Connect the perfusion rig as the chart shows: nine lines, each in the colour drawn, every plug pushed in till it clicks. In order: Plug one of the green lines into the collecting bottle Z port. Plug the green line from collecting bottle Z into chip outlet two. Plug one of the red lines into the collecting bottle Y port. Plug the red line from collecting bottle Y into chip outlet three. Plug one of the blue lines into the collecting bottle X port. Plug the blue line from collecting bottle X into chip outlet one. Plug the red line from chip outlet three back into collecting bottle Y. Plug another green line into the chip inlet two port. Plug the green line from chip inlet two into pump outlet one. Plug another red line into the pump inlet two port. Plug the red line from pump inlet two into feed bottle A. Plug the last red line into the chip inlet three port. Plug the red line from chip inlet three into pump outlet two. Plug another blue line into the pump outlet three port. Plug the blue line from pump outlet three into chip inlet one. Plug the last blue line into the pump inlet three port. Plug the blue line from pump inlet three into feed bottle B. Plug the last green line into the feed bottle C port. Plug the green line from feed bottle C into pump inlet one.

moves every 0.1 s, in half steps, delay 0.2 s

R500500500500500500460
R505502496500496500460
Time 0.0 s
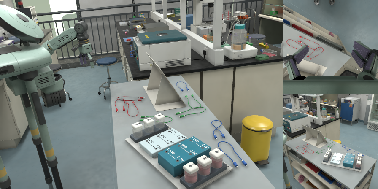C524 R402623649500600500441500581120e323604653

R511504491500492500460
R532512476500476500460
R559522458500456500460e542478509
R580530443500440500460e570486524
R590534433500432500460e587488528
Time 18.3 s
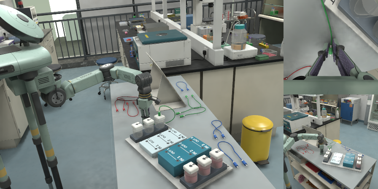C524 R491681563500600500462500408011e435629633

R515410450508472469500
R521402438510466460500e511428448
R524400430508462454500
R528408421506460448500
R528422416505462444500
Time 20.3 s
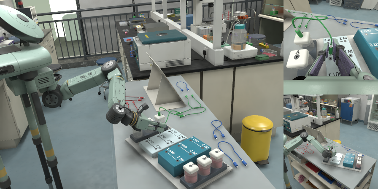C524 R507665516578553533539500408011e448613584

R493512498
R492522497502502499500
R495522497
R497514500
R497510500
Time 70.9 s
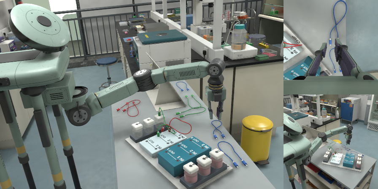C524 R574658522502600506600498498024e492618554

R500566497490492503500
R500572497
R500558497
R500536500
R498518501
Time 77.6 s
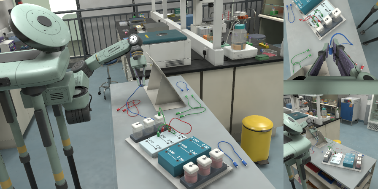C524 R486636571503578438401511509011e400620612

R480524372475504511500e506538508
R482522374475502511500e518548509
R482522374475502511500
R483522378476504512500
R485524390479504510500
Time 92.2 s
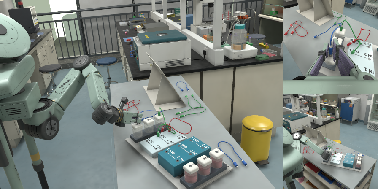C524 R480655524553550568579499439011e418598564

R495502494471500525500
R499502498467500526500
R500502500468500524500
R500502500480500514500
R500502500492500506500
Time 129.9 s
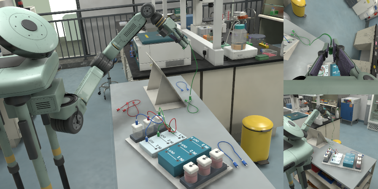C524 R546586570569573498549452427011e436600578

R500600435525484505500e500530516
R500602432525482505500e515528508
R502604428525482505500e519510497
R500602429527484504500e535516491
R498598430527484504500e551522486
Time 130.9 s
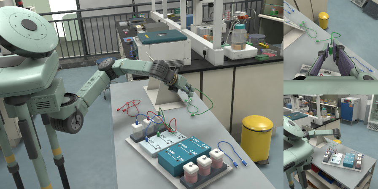C524 R546640534558562552572489432011e451607573

R500582442521486500500e574506432
R499554462516490500500e548500449
R499528480
hold
R500504497500500500500
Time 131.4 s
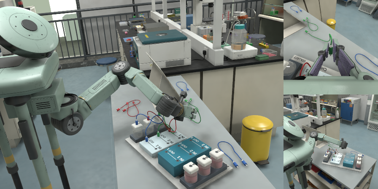C524 R546656523553553566578498438011e466608559

hold
hold
B499500500
B493496500
B482488500
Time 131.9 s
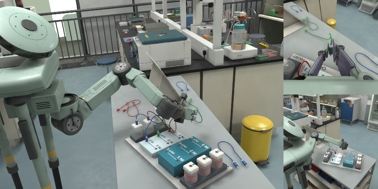C524 R546656523553553566578498438011e467608558

B469480500
B458474500
B453471500
B455471500
B462475500
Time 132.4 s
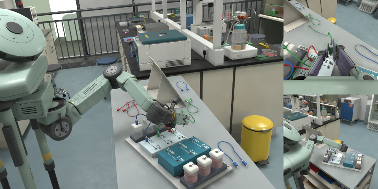C524 R528656508553553566578498438011e451608546

B472482500
B485491500
hold
R503502503
hold
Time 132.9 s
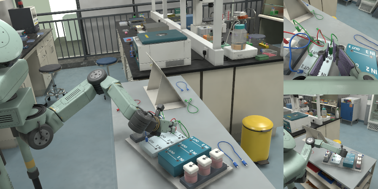C524 R519656500553553566578498438011e440608536

hold
hold
hold
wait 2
R498504501
R496510501
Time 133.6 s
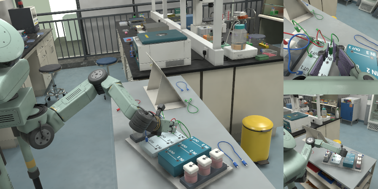C524 R519656500553553566578498438011e440608536

R493520501503498500500
R490528501
R488532502503498500500
R488530505503498500500
R491524502
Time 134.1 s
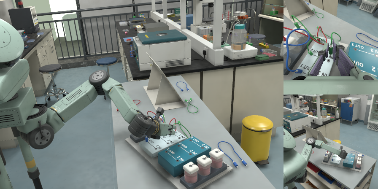C524 R517662501552552568579499439011e441611536

R494514500
hold
hold
hold
hold
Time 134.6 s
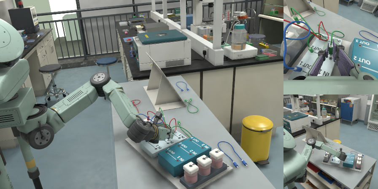C524 R516665501552552568579500439011e441612536

hold
hold
hold
R501500502
hold
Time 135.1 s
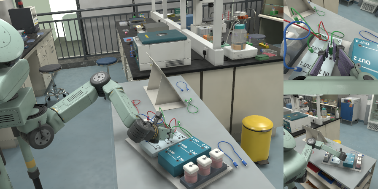C524 R516665501552552568579500439011e441612536

R501498502
hold
R500500500
R500502500502500499500
R499512496504500499500
R495522491506500498500
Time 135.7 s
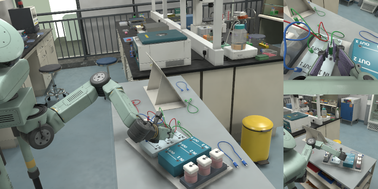C524 R516665501552551568579500439011e441612536

R496520493
R497512497
R499510498
R497510497
R495506494
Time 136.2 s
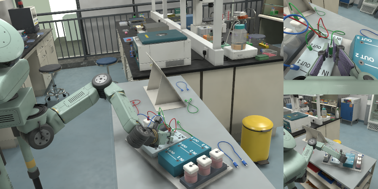C524 R515669500553549570579500439011e443614535

R492502491498500501500
R491500489492500506500
R490500488486500512500
R492502491476500521500
R494502492467500526500
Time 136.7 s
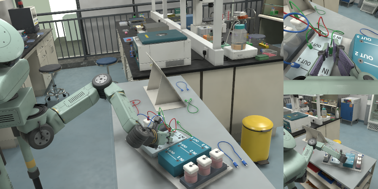C524 R514668499551555567580500440012e443614536

R497502497462500530500
R500502500465500527500
R500504500477502517500
hold
hold
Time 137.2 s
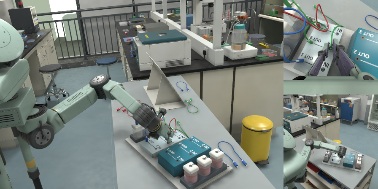C524 R514668498538578550580500440011e439618542

R499504498498500501494
R500504500498500501494
R502504499498500501494
hold
hold
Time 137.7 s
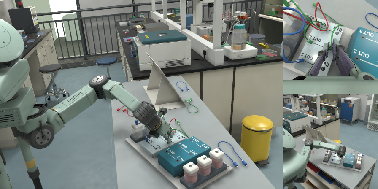C524 R514668498537579549579500439011e439618542

R500512500
R500520500
R500526500
R500530500500500503500
R500526500
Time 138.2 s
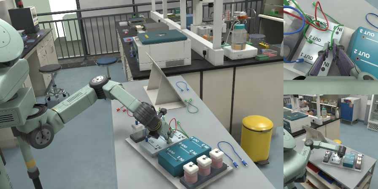C524 R514669498538578549579499439011e439618542

hold
hold
R501514502
R500506500498500504513
R500504500
R501500502498500501500
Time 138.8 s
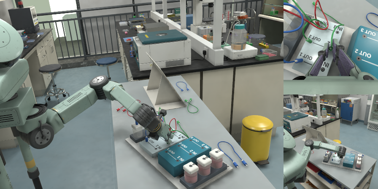C524 R514670498538578550580500439011e439618542

hold
R500498500
R500498497
R496490493
R488474486
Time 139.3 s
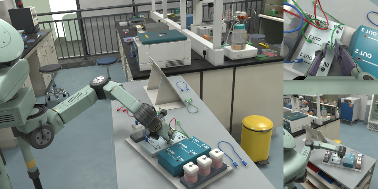C524 R514670498537579549580500439024e439618542

R482458479
R479438473500502503500
R481420472498508507500
R485414479496522517500
R490416488494534526500
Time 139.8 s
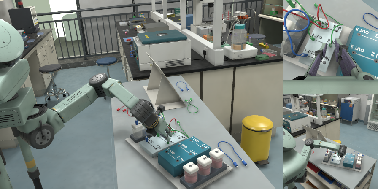C524 R510659493537579548579501438024e439612539

R495418494493544532500
R499420496490552535500
R500420497488558532500
R502422499486558527500
R500426500488556523500
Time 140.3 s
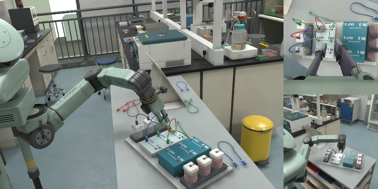C524 R508636490529591529548512413024e435605540

R499436498487550519500
R500456497491536511500e509502492
R500478500497520505500
R500494500500508503500
hold
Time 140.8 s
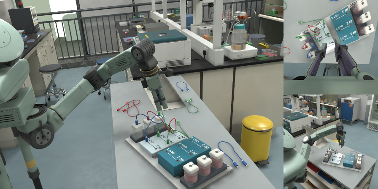C524 R508620490522597508506507400024e436604538

hold
hold
B502504500
B505512500
B508520500
B510527500
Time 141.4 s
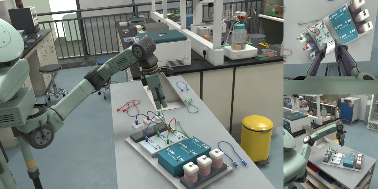C524 R508620491521597508504507400024e437604540

B513533500
B514536500
B515538500
B515539499
B514537499
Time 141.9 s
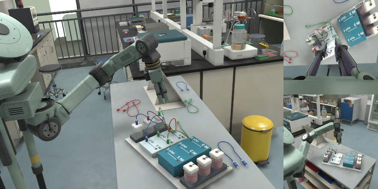C524 R513620510521597508504507400024e441604558

B513533500
B511527500
B508521500
B505514500
hold
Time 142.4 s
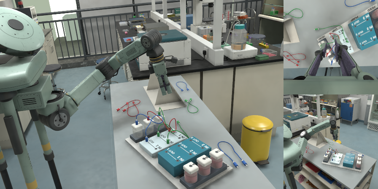C524 R517620527521597508504507400024e445604575

hold
hold
hold
hold
hold
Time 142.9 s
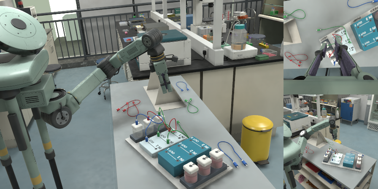C524 R517620528521597508504507400024e446604576

hold
R504504505501506502500
R508510512503514503500e493492504
R516526525504530507500e489496509
R524538540506548510500
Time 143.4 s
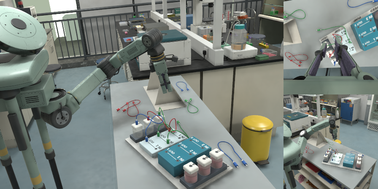C524 R518621530520598508499508400024e445603577

R534550552508562512500
R538556557507570515500e506526508
R538556557506572513500e504514505
R537554555505572512500
R534558555505572512500
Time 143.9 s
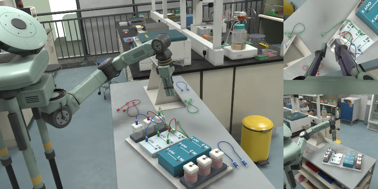C524 R527634543512599504445510417024e446608579

R532564549502570512500
R524580537501568510500e510526502
R514592522501562507500e505528509
R505604512501552507500
R503608503500540506500
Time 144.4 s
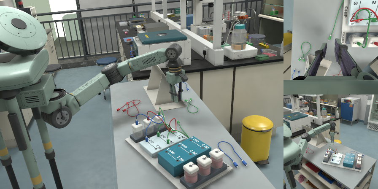C524 R534651554503600501408503460024e449617579

R502592499500524503500
R500570500500512500500
R499538498
R498520501
R500506500
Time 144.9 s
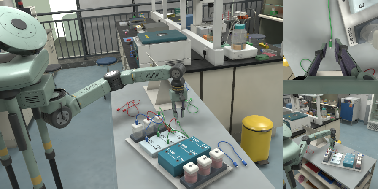C524 R534674554500600500401500486024e449627583

R500502500
hold
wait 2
R502508499
R500518497
R500528497
